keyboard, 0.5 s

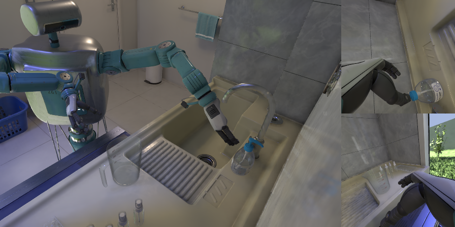R -271 568 685, 81 58 -14, -17 0 -98, 96, tips 15 -12 123, 21 106 124, 4 106 125. L 248 492 568, 69 72 9, -12 0 99, 58, tips 15 -10 124, 21 -83 125, 4 -84 125. Camera 687, 5 59 81, 100 -8 0

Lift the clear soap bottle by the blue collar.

R> d1 f12 s2 k1 e1 l4 L> d20 f12 s2 l3
